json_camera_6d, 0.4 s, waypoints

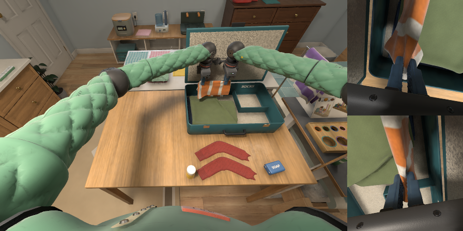R 324 -211 945, 2 61 80, -2 -80 61, 9. L 181 -209 946, 2 61 79, 1 79 -61, 9. Base. Head 0 52. Camera 1621, -2 -61 -79
{"right": {"position": [0.324, -0.211, 0.945], "rotation": [-1.000, 0.023, 0.004, -0.016, -0.795, 0.606], "gripper": 0.009}, "left": {"position": [0.181, -0.209, 0.946], "rotation": [1.000, -0.021, -0.011, 0.010, 0.794, -0.607], "gripper": 0.009}, "base": [0.000, 0.000, 0.000], "head": [0.001, 0.908]}

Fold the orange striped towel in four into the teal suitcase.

{"right": {"position": [0.324, -0.211, 0.944], "rotation": [-1.000, 0.021, 0.008, -0.012, -0.795, 0.606], "gripper": 0.005}, "left": {"position": [0.180, -0.209, 0.945], "rotation": [1.000, -0.017, -0.011, 0.007, 0.794, -0.608], "gripper": 0.006}, "base": [0.000, 0.000, 0.000], "head": [-0.001, 0.907]}
